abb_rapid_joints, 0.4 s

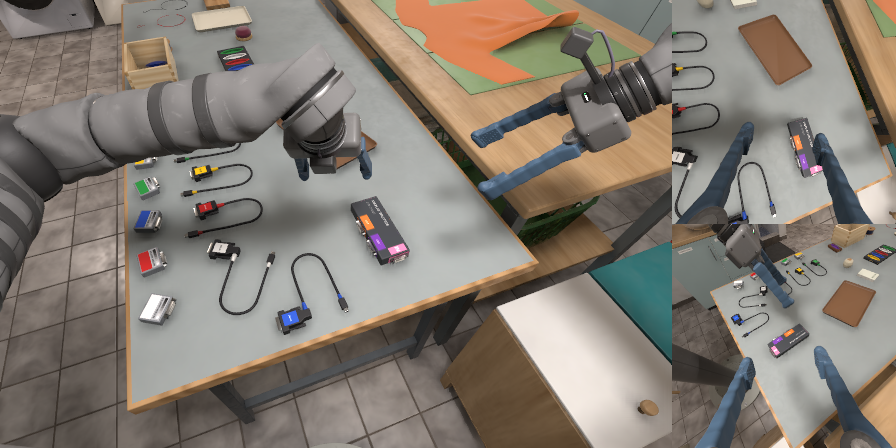R joints 58 56 -44 105 -102 95 -75, 519 -188 229, 7 68 -73, 100 -5 5, 92. L joints 77 28 -77 114 -164 114 46, 553 42 167, 48 -7 -87, 1 -100 9, 92. Camera 95 6 600, 62 5 -79, 7 -100 0
T_ROB_R: MoveAbsJ [57.6,56.0,-44.1,104.8,-102.1,94.7,-74.9], vmax, fine, tool0;
T_ROB_R: g_MoveTo 92.0;
T_ROB_L: MoveAbsJ [76.7,27.5,-76.9,114.5,-164.0,113.7,45.9], vmax, fine, tool0;
T_ROB_L: g_MoveTo 92.0;

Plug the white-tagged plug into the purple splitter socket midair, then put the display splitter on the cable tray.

T_ROB_R: MoveAbsJ [61.7,53.2,-50.8,92.7,-103.3,102.0,-91.4], vmax, fine, tool0;
T_ROB_L: MoveAbsJ [84.7,10.9,-90.2,96.3,-159.6,116.4,65.7], vmax, fine, tool0;
